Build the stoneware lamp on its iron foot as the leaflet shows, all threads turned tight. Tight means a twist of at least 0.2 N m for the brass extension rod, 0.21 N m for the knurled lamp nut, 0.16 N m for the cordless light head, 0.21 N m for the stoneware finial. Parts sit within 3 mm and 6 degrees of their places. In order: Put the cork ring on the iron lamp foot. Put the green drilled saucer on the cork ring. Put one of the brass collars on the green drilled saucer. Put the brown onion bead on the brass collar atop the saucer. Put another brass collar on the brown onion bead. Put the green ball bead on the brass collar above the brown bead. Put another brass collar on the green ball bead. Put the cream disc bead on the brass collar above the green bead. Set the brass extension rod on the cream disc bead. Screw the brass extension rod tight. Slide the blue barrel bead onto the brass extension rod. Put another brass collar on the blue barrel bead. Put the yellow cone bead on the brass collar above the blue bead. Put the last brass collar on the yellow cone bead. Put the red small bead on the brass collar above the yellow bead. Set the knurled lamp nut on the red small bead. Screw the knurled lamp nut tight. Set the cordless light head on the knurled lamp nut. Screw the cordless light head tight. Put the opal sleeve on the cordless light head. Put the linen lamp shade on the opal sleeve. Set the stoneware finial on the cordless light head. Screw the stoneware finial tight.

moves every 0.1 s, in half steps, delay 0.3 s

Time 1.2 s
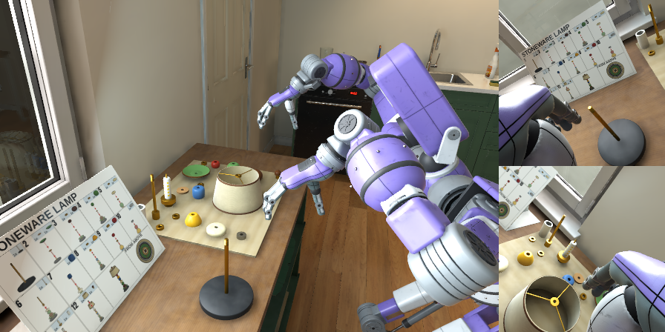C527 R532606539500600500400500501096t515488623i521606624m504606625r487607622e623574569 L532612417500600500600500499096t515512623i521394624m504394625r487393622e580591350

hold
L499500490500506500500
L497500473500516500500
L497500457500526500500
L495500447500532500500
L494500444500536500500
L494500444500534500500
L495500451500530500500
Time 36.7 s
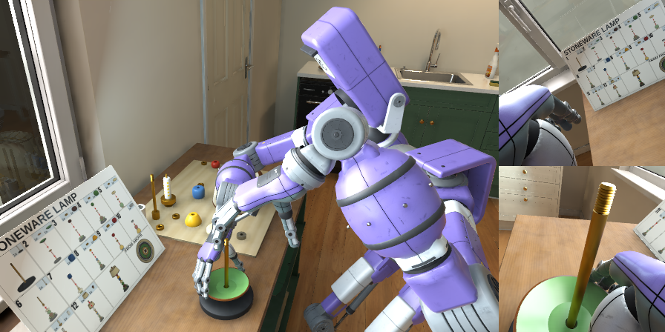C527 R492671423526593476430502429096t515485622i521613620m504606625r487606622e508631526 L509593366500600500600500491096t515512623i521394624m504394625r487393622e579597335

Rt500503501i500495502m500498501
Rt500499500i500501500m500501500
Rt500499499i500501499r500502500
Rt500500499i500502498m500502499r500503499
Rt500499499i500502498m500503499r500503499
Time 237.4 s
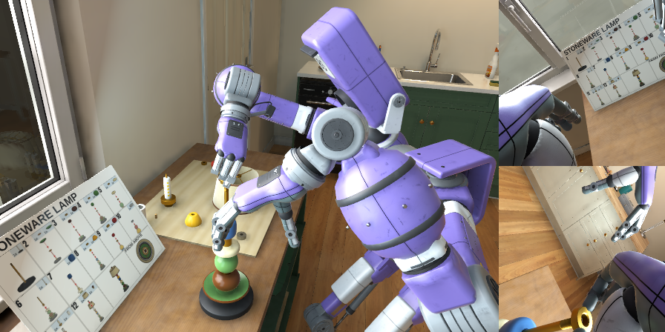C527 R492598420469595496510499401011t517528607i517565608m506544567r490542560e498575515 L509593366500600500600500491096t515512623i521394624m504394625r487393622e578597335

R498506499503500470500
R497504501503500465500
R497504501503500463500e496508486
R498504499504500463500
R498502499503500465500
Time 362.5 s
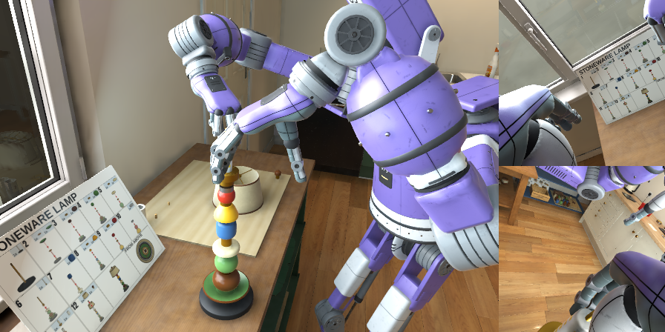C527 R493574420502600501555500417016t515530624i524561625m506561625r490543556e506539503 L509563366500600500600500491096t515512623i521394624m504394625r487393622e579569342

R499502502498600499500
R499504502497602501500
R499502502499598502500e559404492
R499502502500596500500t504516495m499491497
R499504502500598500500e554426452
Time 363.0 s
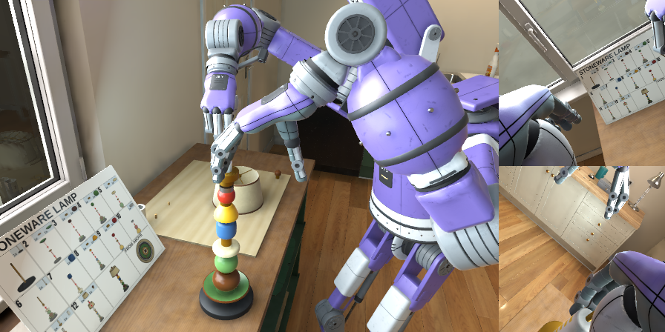C527 R493574420503600500479501402016t513530624i524561625m507561625r490543556e512528516 L509563366499600500600501491096t515512623i521394624m504394625r487393622e579569342

R501504503500598500500e524466445
R499504502502600501500e494502437
R499502502502606501500e485516423
R500502500500606500500e486522414
R502502501500608500500e485532407
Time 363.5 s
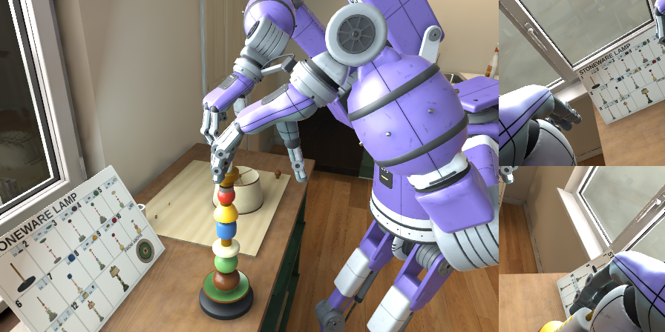C527 R494574421502600497410500457016t514530624i524562625m506561625r490543556e524508508 L509563366499600500600501491096t515512623i521394624m504394625r487393622e579569342

R502504501503608499500
R502504501503584499500
R503502499503540499500
hold
hold
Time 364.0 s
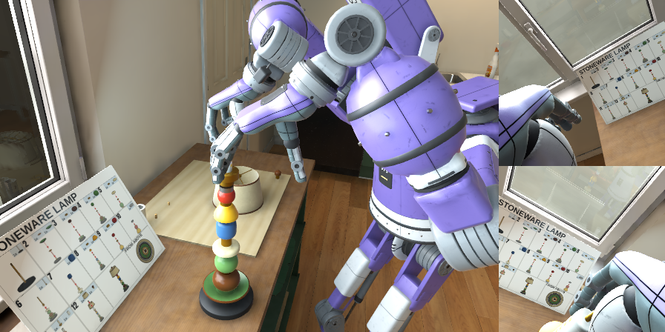C527 R494574420499600497414500552016t514530624i524561625m506560625r490543556e522514485 L509563366500600500600500491096t515512623i521394624m504394625r487393622e578570342

R500502500500500500500
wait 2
R500504500500498500500t502508498i499496499m500496499
R499504497500496500500t501500500i500499500m500499500
R499502497500492500500t500499500i500501500m500501500
R499504497497482501500t500499500i500502500m500502500
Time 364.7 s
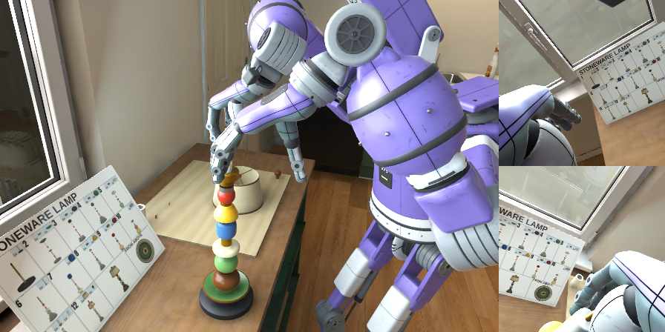C527 R494574420498600498420500559016t514530624i524561625m506560625r490543556e523515481 L509563366499600500600501491096t515512623i521394624m504394625r487393622e578570342

R500502500491448504500t500498500i500503500m500502500
R501500503484416505500t500498500i500503500m500502500
R501498507482402504500t500492500i500508500m500511499r500499504e473514622
R499500506481398501500t500488500i500513500m500517498r500499505
R496500503481398496500t501485500i500517500m500518499r500499505
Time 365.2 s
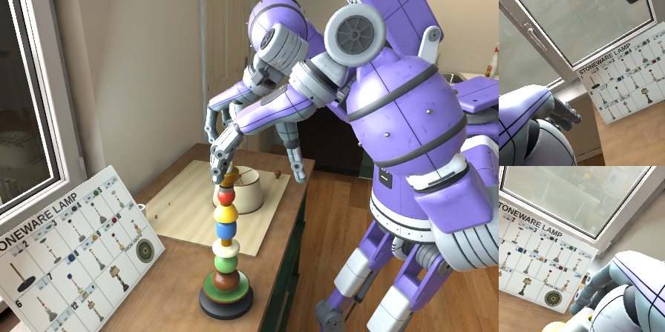C527 R493574420498600495409500541021t514527624i524563625m506564626r490543556e521515487 L509563366499600500600501491096t515512623i521394624m504394625r487393622e579570342

R495502502482400492500m500510500r500499505e470578603
R495500502483404489500r500499505
R493500501485412489500
R492500498489414487500
R492502498493414484500
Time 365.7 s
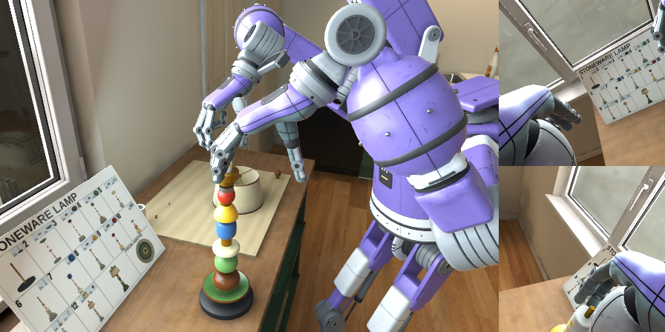C527 R494574420512597481413501450056t515512624i524582625m506583625r490541562e513527518 L509563366499600500600501491096t515512623i521394624m504394625r487393622e579570342

R494502494494412483500
R495502493496408482500
R498502492498412483500
R499502493501430487500
R500502496503446490500
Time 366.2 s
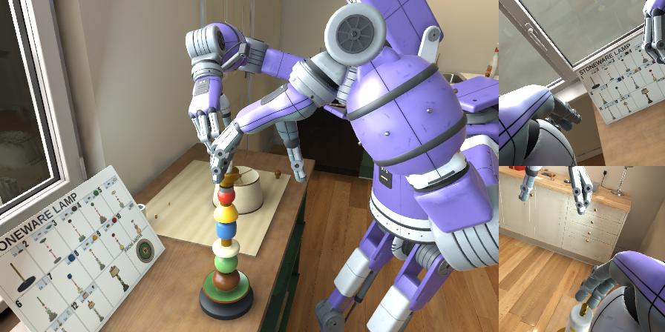C527 R493574421536593493479501402059t515510624i524583625m506584625r490540566e505547515 L509563366499600500600501491096t515512623i521394624m504394625r487393622e578570342

R502502497504452493500
R502502497506454494500
R502516497505466496500
R504536497
R501550503
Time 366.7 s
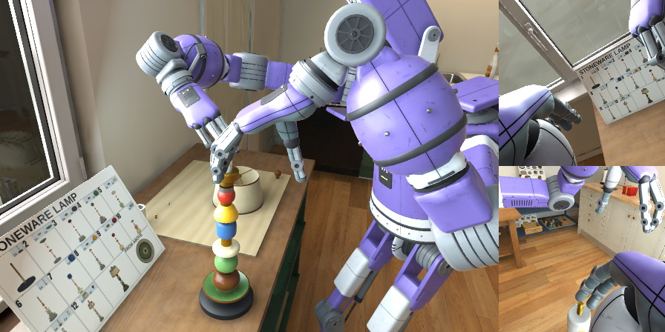C527 R493574420544588519541499409059t515510624i524583625m506584625r490540566e505551485 L509563366499600500600501491096t515512623i521394624m504394625r487393622e578570342

R498556503e492524514
R497552501e494520510
R501546498
R501532498
R500510500500500500500
